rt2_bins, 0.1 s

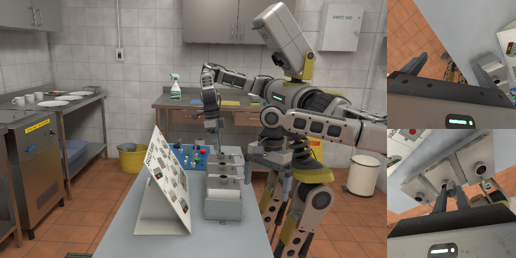R 347 -23 213, -19 9 -98, -46 -89 0, 23. L 310 380 233, 1 0 -100, 55 -84 0, 110. Base. Camera 629 1033 607, -16 -94 -29, -99 16 2

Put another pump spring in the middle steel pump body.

0 126 135 125 129 128 128 213 128 128 128 128 128 128 0 128 128 128
